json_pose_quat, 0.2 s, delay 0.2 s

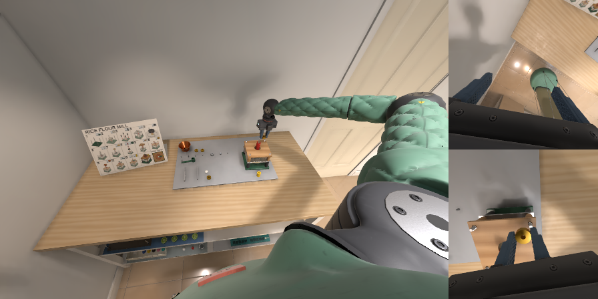R 691 -598 187, 0 1 -100, -22 -97 -1, 27. L 588 555 633, 0 0 -100, 0 -100 0, 110. Base. Head -26 45. Camera 134 -36 811, 63 -31 -71, -44 -90 0
{"right": {"position": [0.691, -0.598, 0.187], "rotation": [0.003, -0.994, 0.113, -0.002], "gripper": 0.027}, "left": {"position": [0.588, 0.555, 0.633], "rotation": [0.000, 1.000, 0.000, -0.001], "gripper": 0.110}, "base": [0.000, 0.000, 0.000], "head": [-0.456, 0.779]}

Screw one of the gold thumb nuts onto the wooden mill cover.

{"right": {"position": [0.689, -0.615, 0.177], "rotation": [0.000, -0.995, 0.104, 0.001], "gripper": 0.000}, "left": {"position": [0.589, 0.555, 0.633]}}
